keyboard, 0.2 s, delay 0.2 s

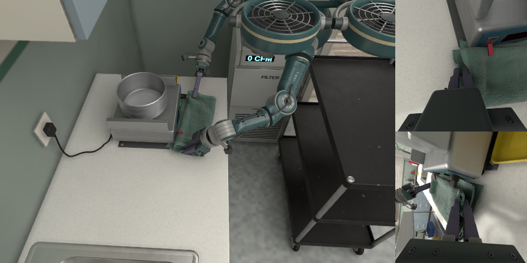R -15 854 867, -23 50 -84, -11 84 53, 6. L -42 865 593, -54 81 23, 22 -13 97, 6. Camera 1796, 0 79 62, 100 0 0

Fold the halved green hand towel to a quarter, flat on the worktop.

L> d6 s1 x1
